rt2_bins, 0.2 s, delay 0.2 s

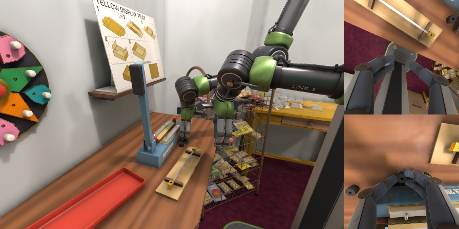R 463 -49 23, -1 5 -100, -8 100 5, 14, tips 0 -17 145, 12 14 146, -12 14 146. L 315 107 118, 0 0 -100, 32 -95 0, 30, tips 0 24 145, 12 -23 146, -12 -23 146. Base. Camera 296 620 382, 31 -88 -35, -94 -34 2

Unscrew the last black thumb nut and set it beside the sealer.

0 128 128 128 128 128 128 215 128 126 128 128 130 128 128 130 128 128 128 128 128 128 128 195 128 128 128 128 128 128 128 128 128 128 128 128
